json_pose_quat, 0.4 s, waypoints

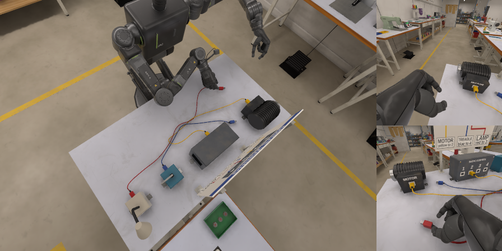R 440 134 51, 33 52 -79, 83 -56 -2, 12, tips 15 28 125, 15 66 126, 7 44 74, -10 40 66, -22 39 60. L 483 366 190, 33 -52 -79, -84 -54 0, 12, tips 15 -28 125, 15 -66 125, 6 -43 74, -10 -40 66, -21 -39 59. Base. Camera 752 -457 928, -23 29 -93, 64 77 9
{"right": {"position": [0.440, 0.134, 0.051], "rotation": [0.163, -0.837, -0.440, -0.283], "gripper": 0.012, "thumb": [0.015, 0.028, 0.125], "index": [0.015, 0.066, 0.126], "middle": [0.007, 0.044, 0.074], "ring": [-0.010, 0.040, 0.066], "little": [-0.022, 0.039, 0.060]}, "left": {"position": [0.483, 0.366, 0.190], "rotation": [0.157, 0.830, -0.453, 0.286], "gripper": 0.012, "thumb": [0.015, -0.028, 0.125], "index": [0.015, -0.066, 0.125], "middle": [0.006, -0.043, 0.074], "ring": [-0.010, -0.040, 0.066], "little": [-0.021, -0.039, 0.059]}, "base": [0.000, 0.000, 0.000]}

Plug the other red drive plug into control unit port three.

{"right": {"position": [0.456, 0.158, 0.016], "rotation": [0.165, -0.835, -0.444, -0.281], "little": [-0.021, 0.039, 0.060]}, "left": {"position": [0.483, 0.366, 0.191], "gripper": 0.013, "ring": [-0.010, -0.040, 0.065]}}
